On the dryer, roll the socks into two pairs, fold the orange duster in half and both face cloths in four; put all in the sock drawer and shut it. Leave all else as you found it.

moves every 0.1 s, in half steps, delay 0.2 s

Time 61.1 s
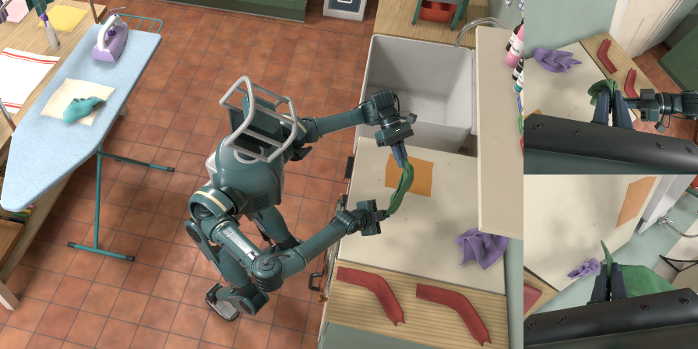C552 R605857490572550548489440579004e504830419 L611814504532567433413493451007e602837588

R502514504526518517500 L510518513497500506500
R504516504526518519500 L510520513497500506500
R504516504526520519500e505494505 L510520513497498506500
R502516502526520517500 L509520511497498506500
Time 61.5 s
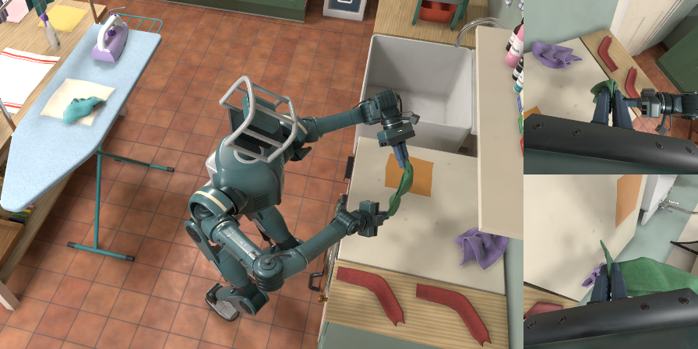C552 R605861491572550548508426566004e505831420 L613818506530567432413489451007e601840592

R502514504526520517500 L508520513497498506500
R504516504526520517500 L507520511497500508500
R504516504526520517500 L507520511495500509500
R502516504528520517500 L507522509495498509500
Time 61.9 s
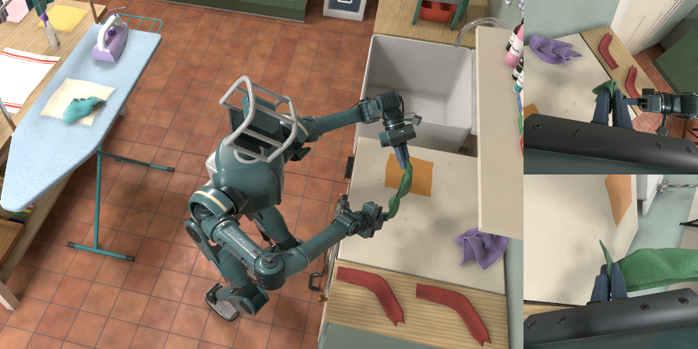C552 R606864492572551547527417548004e506831421 L615822509527567431415484451007e600844597

R502516502528518519500 L505522509497498506500
R502516502526518519500 L503522508497500506500
R504514502526520517500 L503522508495500507500
R504514504526520517500 L503522508495498509500
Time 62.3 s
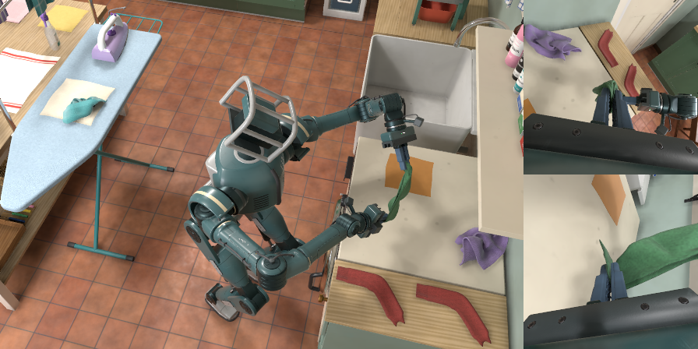C552 R607867492572551547544414526004e507833421 L616827511524566429416477451007e598847602

R502514504526520517500e504502504 L501520506497498508500
R502512502526520517500 L501520506497500508500
R502512504526520517500 L501520506497500506500
R502512502526520519500 L498518504495498507500
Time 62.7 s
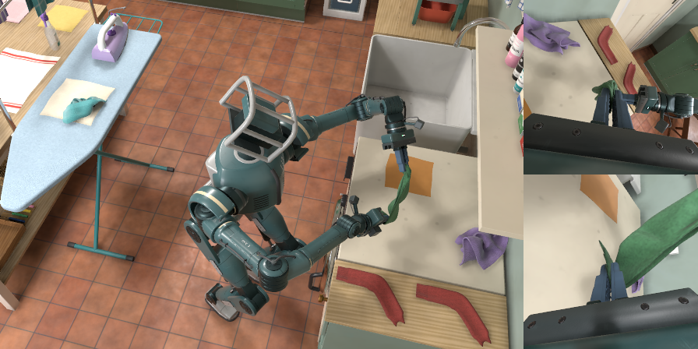C552 R608870493573551546557418502004e508834422 L616832512520565427418471451007e595849606

R502510502528520517500 L498518504495498509500
R502510502528520517500 L498516504497500508500
R502510502526518517500 L496514502497500506500
R502508502526518517500 L496514502497498506500
